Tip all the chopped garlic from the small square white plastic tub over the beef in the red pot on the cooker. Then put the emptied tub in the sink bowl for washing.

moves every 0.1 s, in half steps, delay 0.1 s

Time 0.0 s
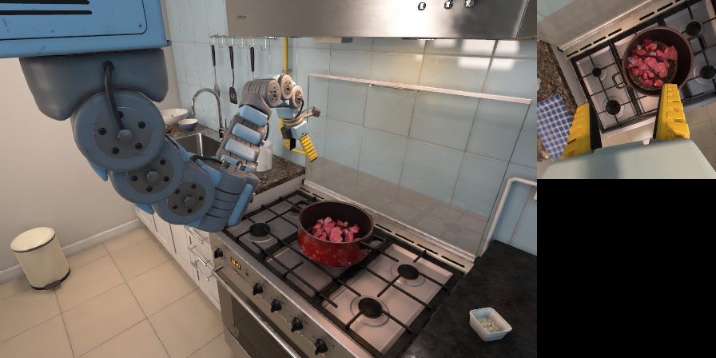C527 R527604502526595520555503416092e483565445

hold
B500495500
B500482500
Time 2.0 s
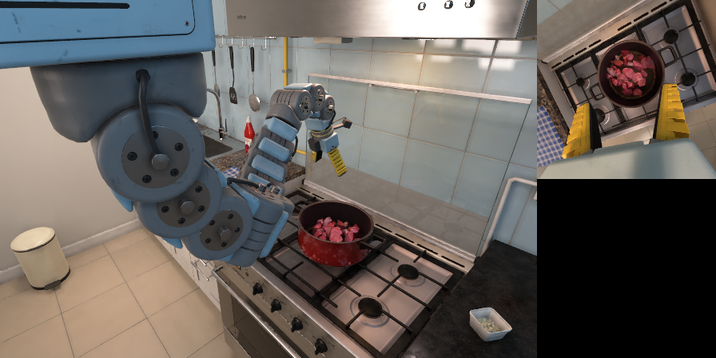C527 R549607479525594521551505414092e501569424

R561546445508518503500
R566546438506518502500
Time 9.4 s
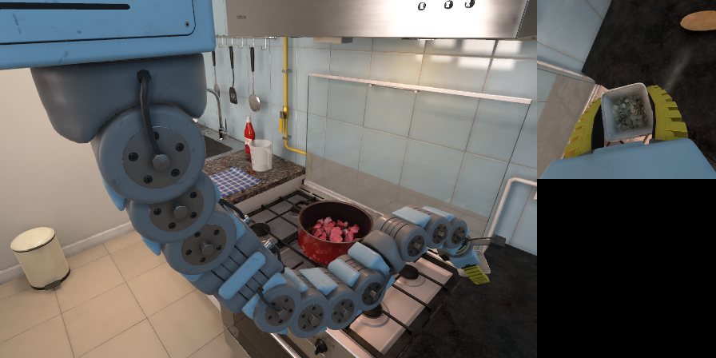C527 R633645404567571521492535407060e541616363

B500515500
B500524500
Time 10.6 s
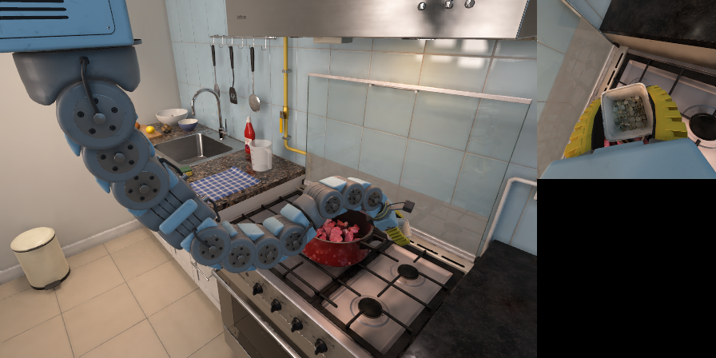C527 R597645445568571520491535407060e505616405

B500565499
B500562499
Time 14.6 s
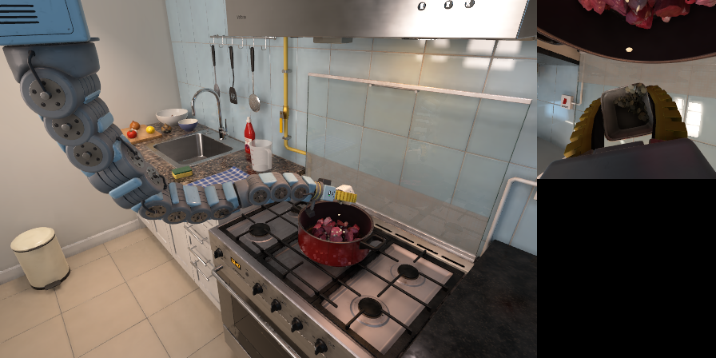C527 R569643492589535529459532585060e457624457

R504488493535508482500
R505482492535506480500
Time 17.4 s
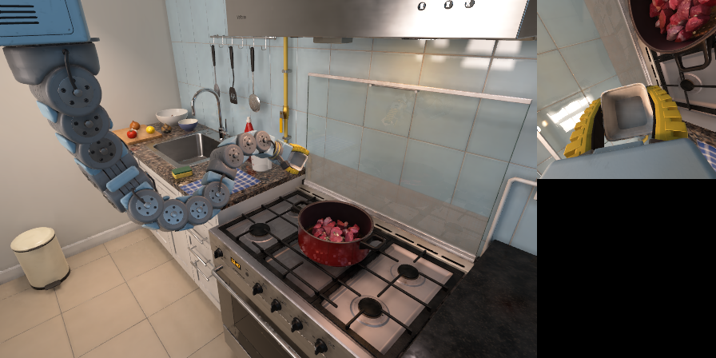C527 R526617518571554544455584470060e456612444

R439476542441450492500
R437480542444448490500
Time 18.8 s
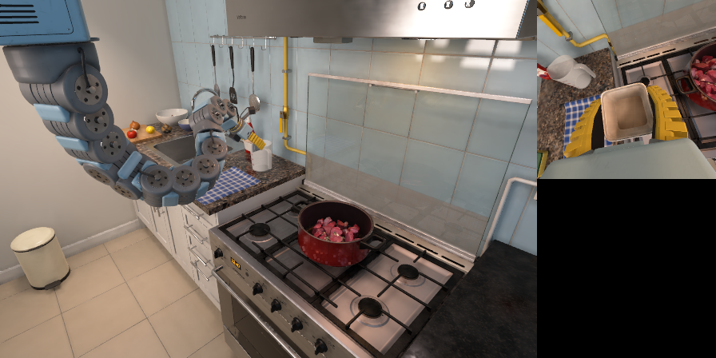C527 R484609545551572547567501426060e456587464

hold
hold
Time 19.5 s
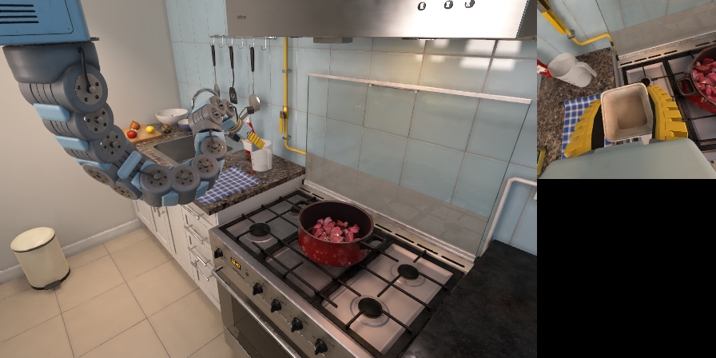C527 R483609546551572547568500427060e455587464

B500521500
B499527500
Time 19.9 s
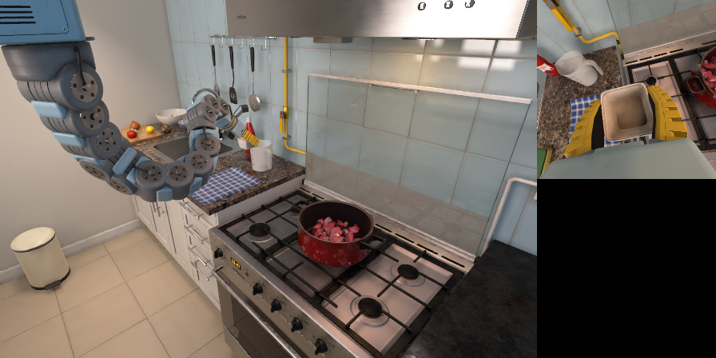C527 R477609554551572547568500427060e450587471

B500544500
B500548500
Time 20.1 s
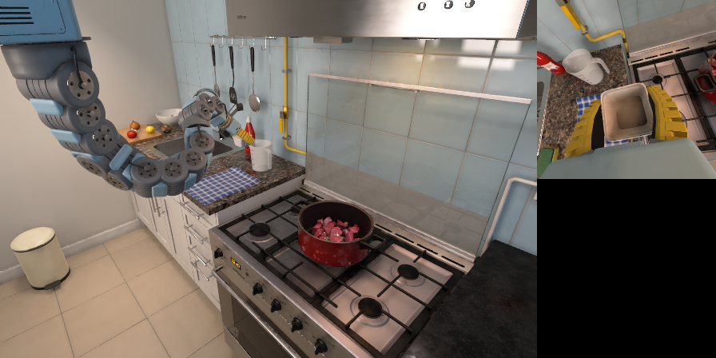C527 R469609563551572547568500427060e441587481

B499552500
B499556499
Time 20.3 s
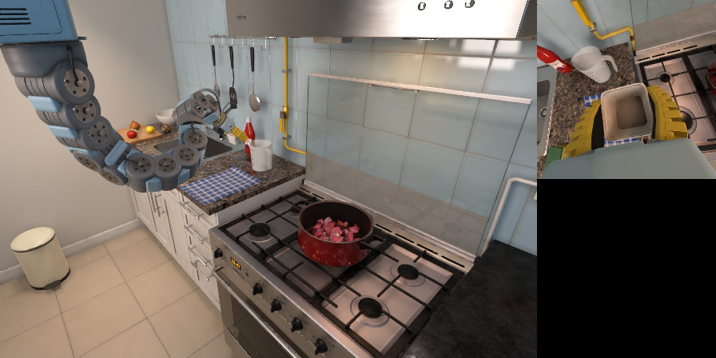C527 R464609569551572547568500427060e437587485

B500560499
B499563500
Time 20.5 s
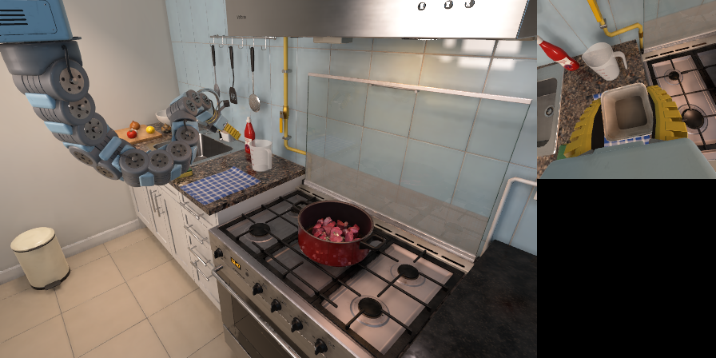C527 R453609582551572547568500427060e425587500

B499566500
B500568500
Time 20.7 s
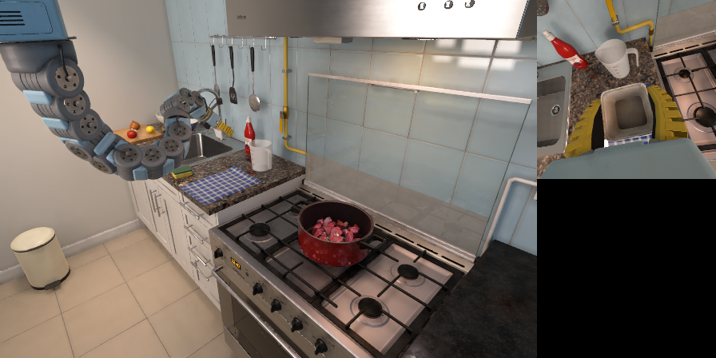C527 R443609593551572547568500427060e415587511

B499569500
B499570500
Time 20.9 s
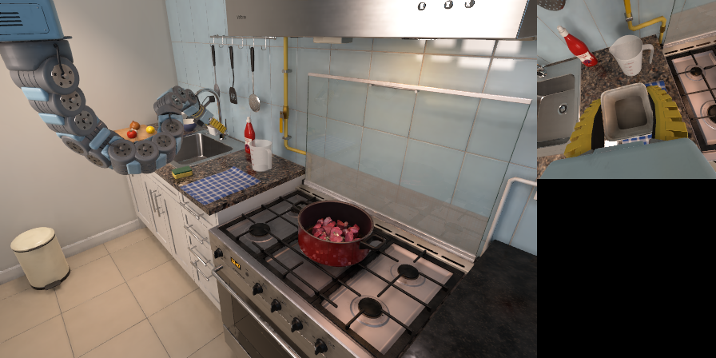C527 R433609605551572547568500427060e405587523

B500571500
B499571500
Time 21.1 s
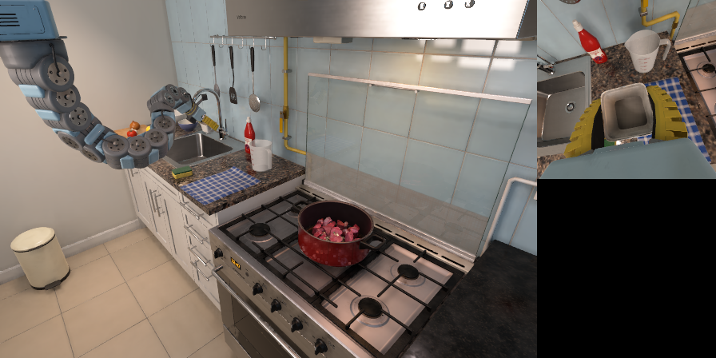C527 R425609614551572547568500427060e400587529

B499571500
B499570499
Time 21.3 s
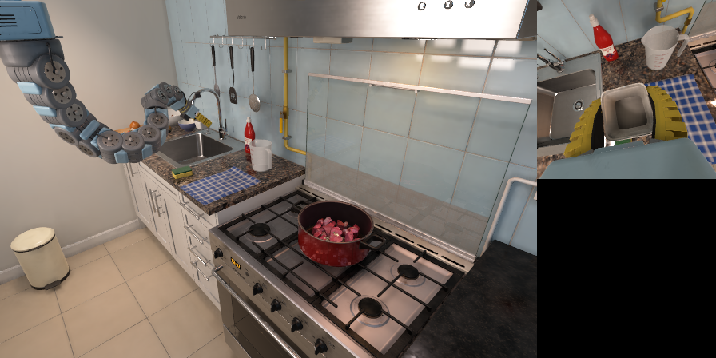C527 R412609629551572547568500427060e384587547

B499568499
B500566500
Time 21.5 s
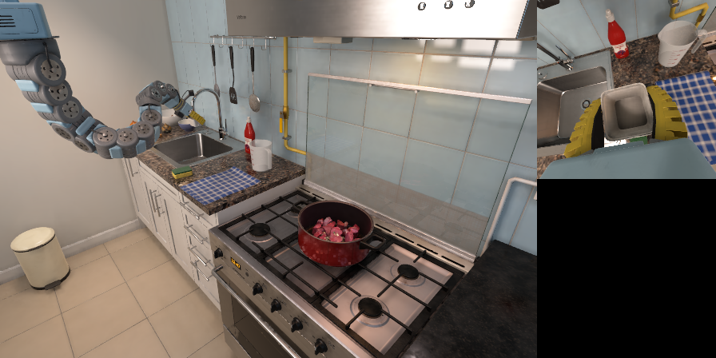C527 R402609640551572547568500426060e374587559

B499564500
B499561500
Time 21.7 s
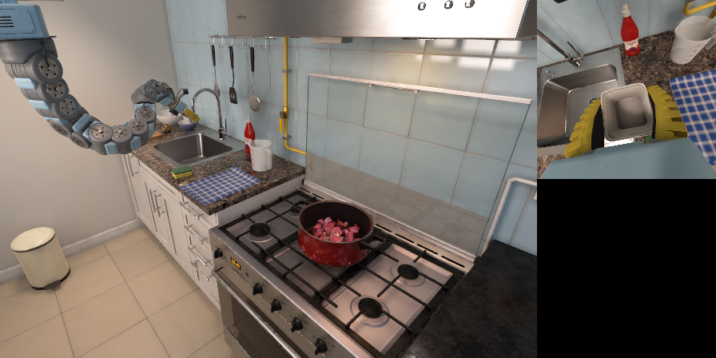C527 R393609651551572547568500426060e364587569

B500557500
B499553500
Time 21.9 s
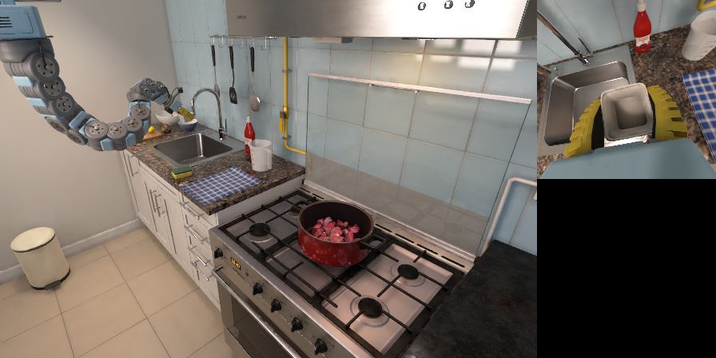C527 R385609661551572547568500426060e356587579

B499549500
B500544500
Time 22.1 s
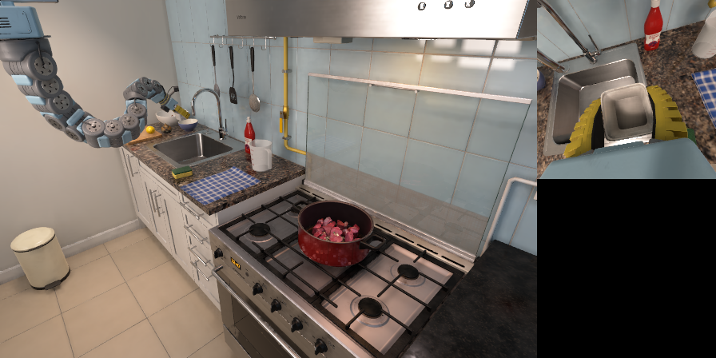C527 R379609668551572547568500426060e352587584

B499539500
R501500498 B499533500
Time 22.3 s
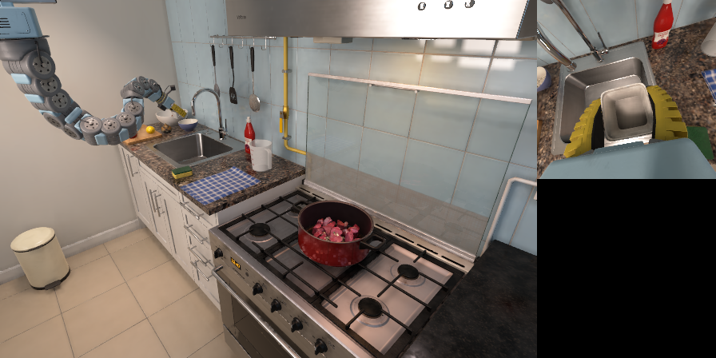C527 R373609675551572547568500426060e346587592

B500528500
B500522499
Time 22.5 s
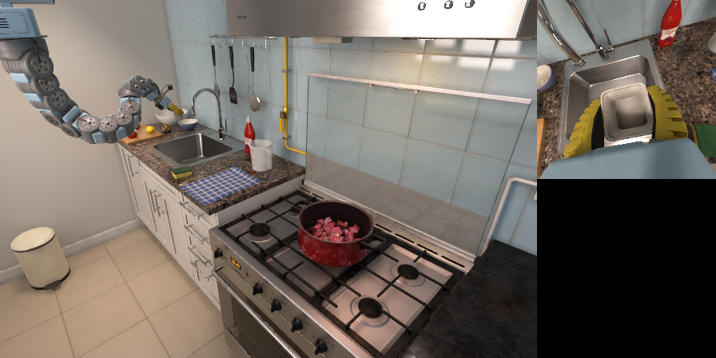C527 R368609680551572547568500426060e340587597

B500516499
B500510500
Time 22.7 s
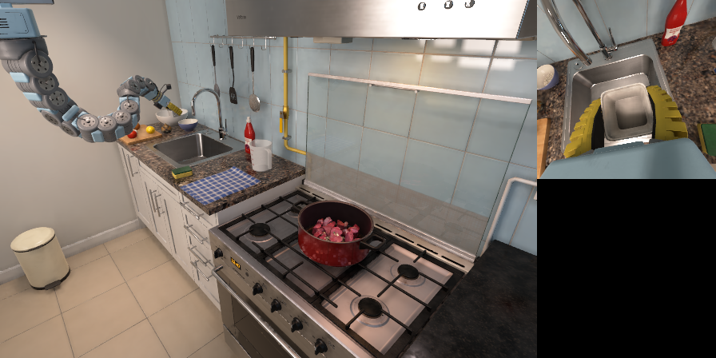C527 R365609684551572547568500426060e337587601

hold
hold
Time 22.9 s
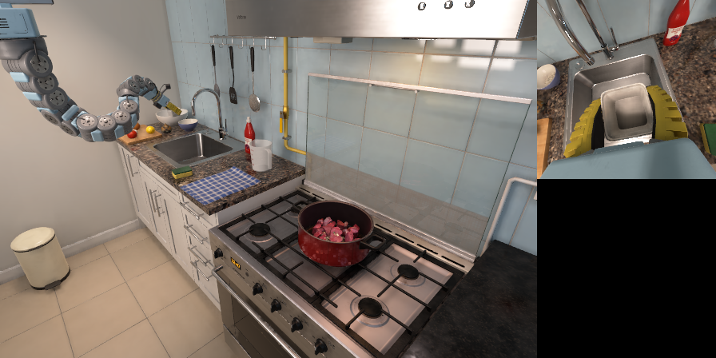C527 R364609685551572547568500426060e336587603

hold
hold
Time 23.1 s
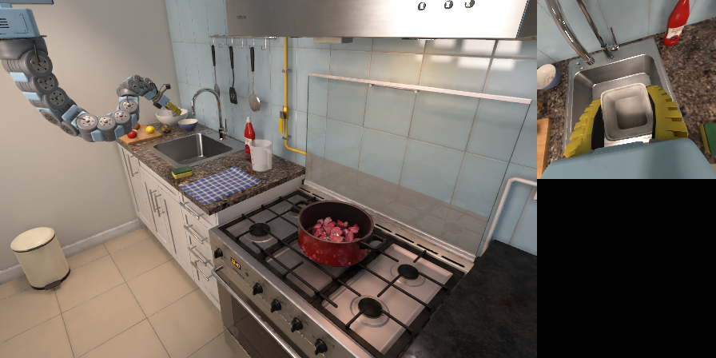C527 R364609685551572547568500426060e335587603

hold
R500502500
R500508500e500508500
R500518500e500520500
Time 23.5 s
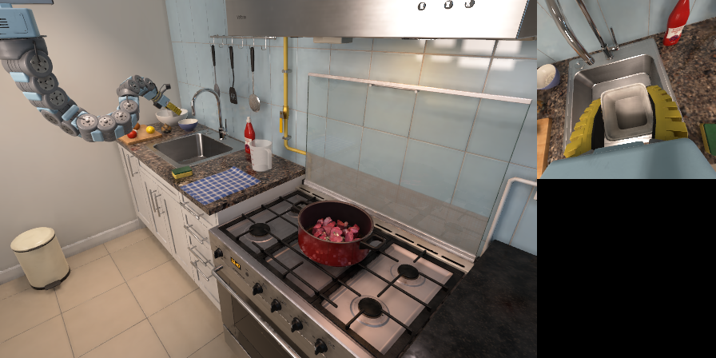C527 R364609685551572547568500426060e336587603

R500528500e500530500
R500538500e500536500
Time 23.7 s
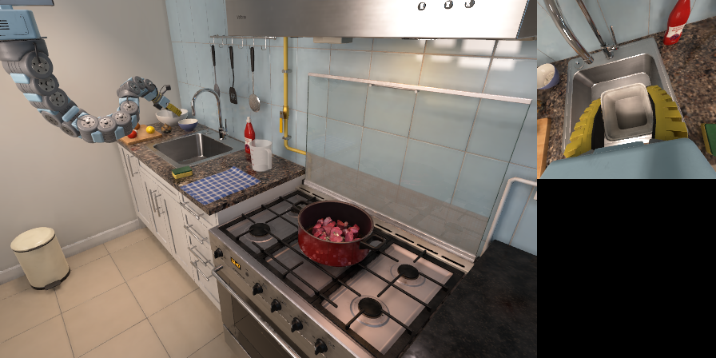C527 R364611685551572547568500426060e335589603

R500546500e499542497
R498550499e499546497
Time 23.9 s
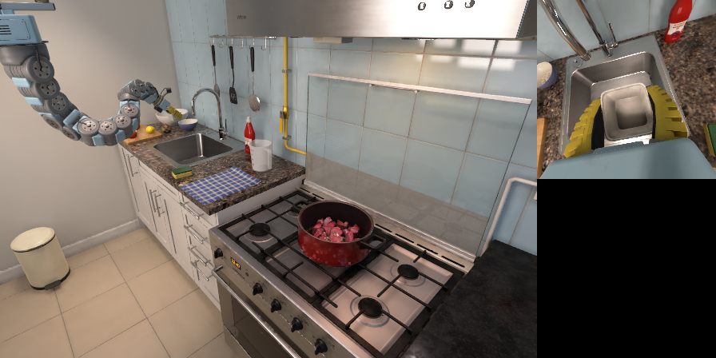C527 R364617685551572547568500426060e335596603

R498548499e498546499
R500542500e500542500
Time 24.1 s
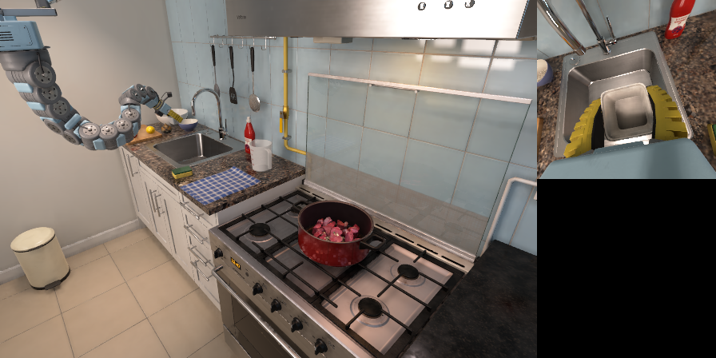C527 R364621685551572547568500426060e335599603

R500538500e500540500
R500540500e500540500
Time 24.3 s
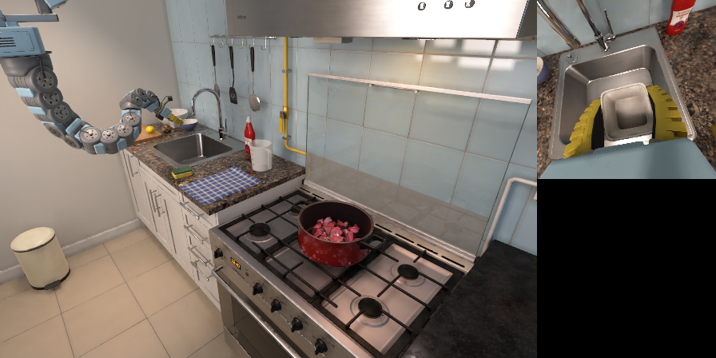C527 R364626685551572547568500426060e335604603

R500538500e500538500
R500540500e500538500
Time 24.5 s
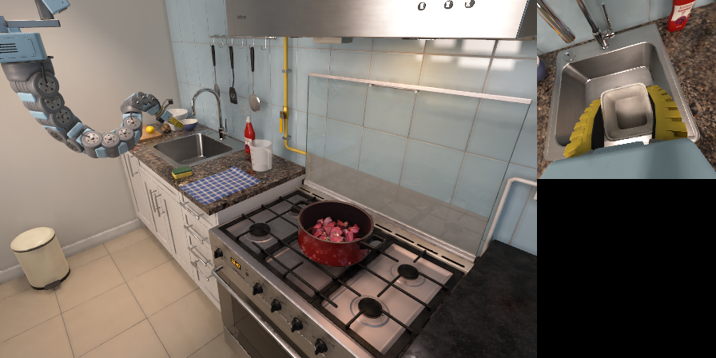C527 R364632685551572547568500426060e335610603

R500538500e500538500
R500536500e500538500
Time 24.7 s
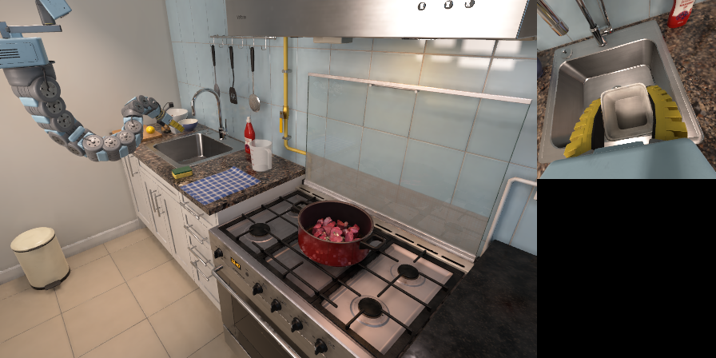C527 R364636685551572547568500426060e335615603

R500534500e502536501
R500542500e500540500
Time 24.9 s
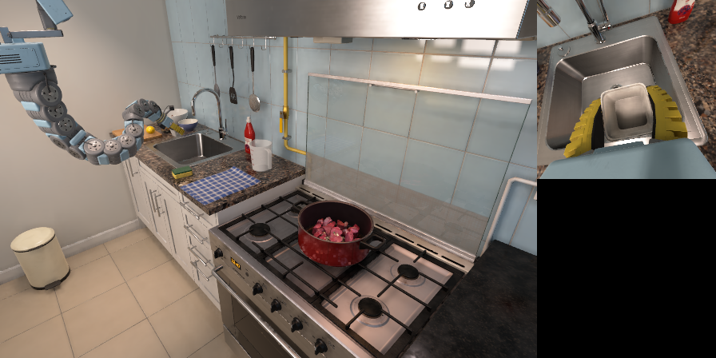C527 R364639685551572547568500426060e335617603

R500542500e500540500
R500538500e500540500
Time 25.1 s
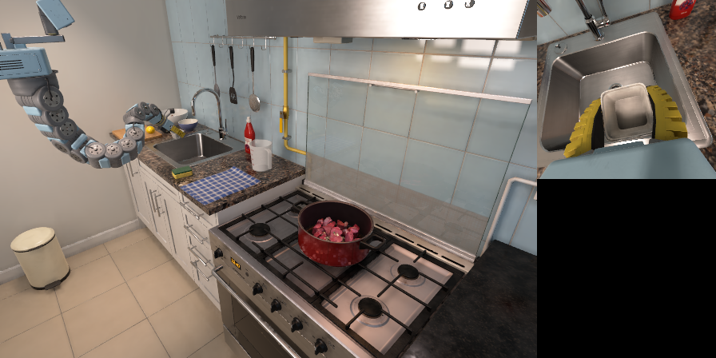C527 R364644685551572547568500426060e335621603

R500538500e500540500
R500540500e500540500
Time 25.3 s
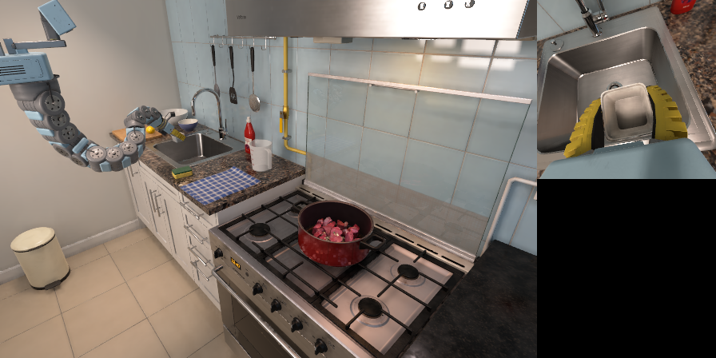C527 R364649685551572547568500426060e335628603

R500538500e500540500
R500540500e500540500
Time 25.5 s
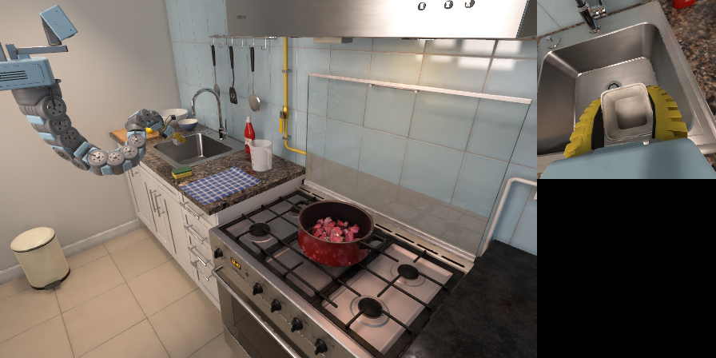C527 R364654685551572547568500426060e335632603

R500540500e500540500
R500536500e502538501
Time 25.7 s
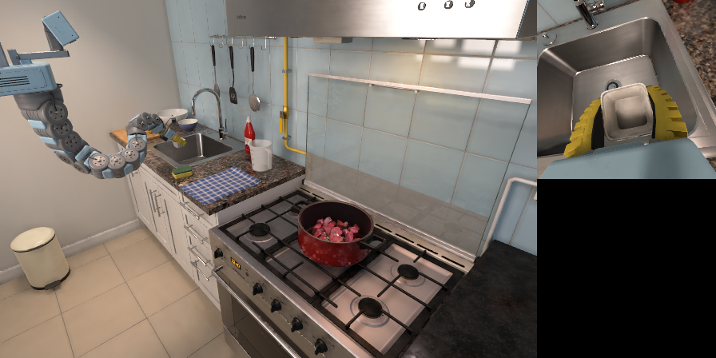C527 R364657685551572547568500426060e335635603

R500528500e502534504
R500518500e501524503
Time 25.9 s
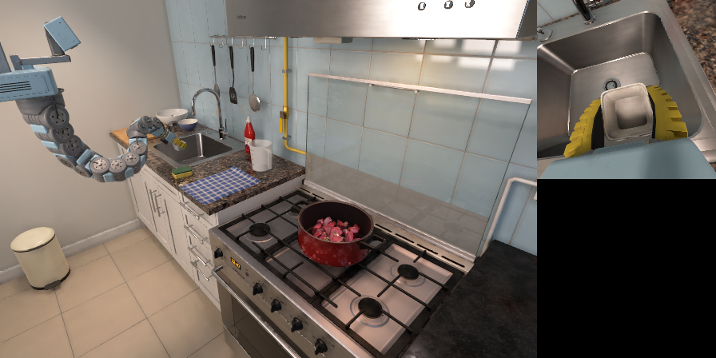C527 R364661685551572547568500426060e335639603

R500508500
hold
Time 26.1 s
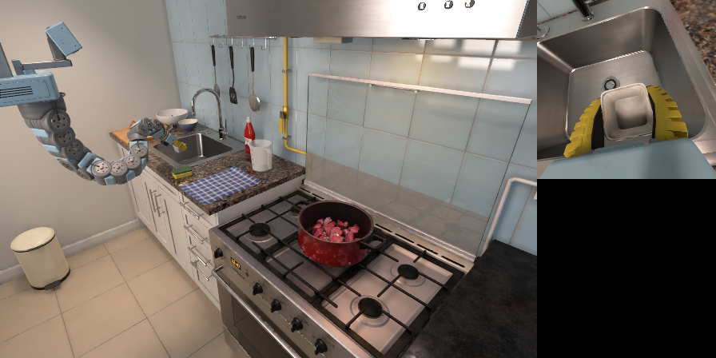C527 R364663685551572547568500426060e335642603

hold
hold
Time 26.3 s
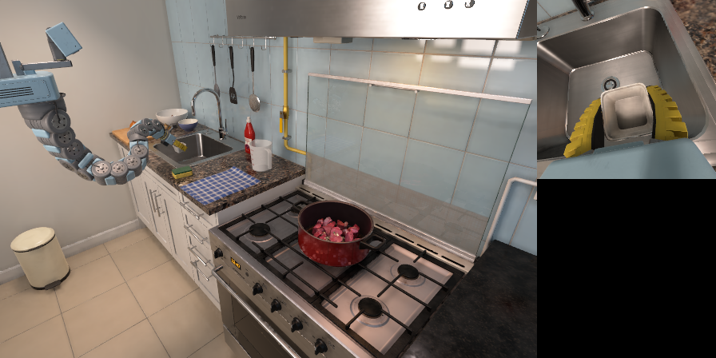C527 R364664685551572547568500426060e335642603

R506508506
R516518513
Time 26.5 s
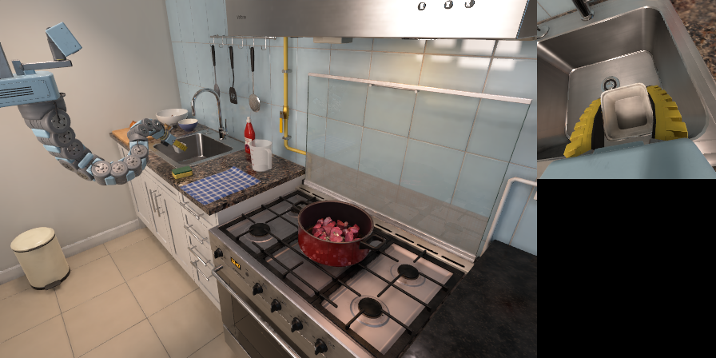C527 R364664685551572547568500426060e335642603

R526534522499500502500
R538548529e491536528
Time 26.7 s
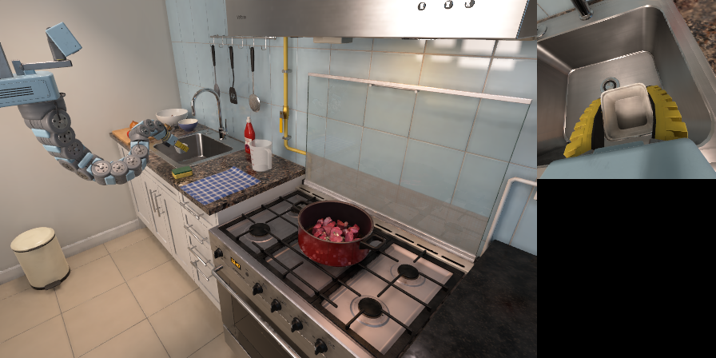C527 R368668688550573547568500426060e335643605

R548558540500500500500e489542538
R553568544499500502500e488534545
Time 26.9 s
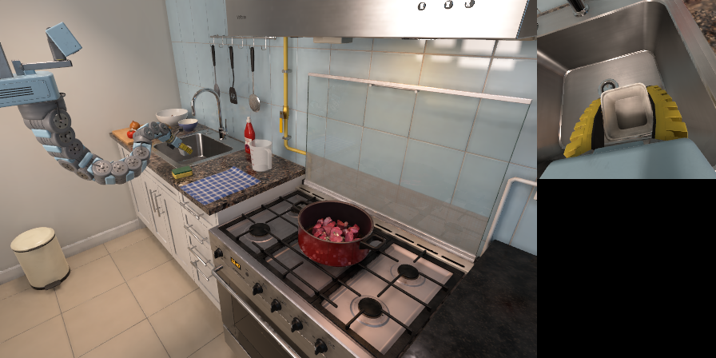C527 R373674692550574546568501426060e334648610

R556566546e486534548
R557566544500500500500
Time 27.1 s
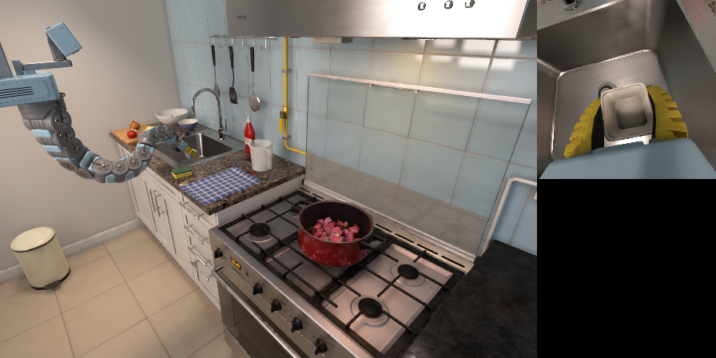C527 R378680696549574546568501426060e333650612

R556566543
R556568546498502499500
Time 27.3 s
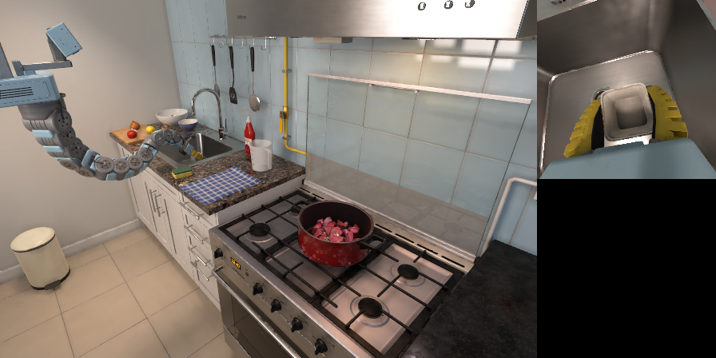C527 R384687701548575546568501427060e332653618

R553566544498502499500
R548562543498500499500e503526569
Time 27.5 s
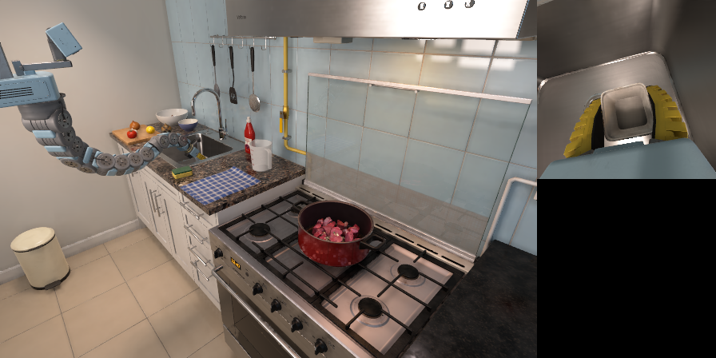C527 R391695706548575545568501426060e331653626

R541556536e514526556
R543552537500500500500e521506556
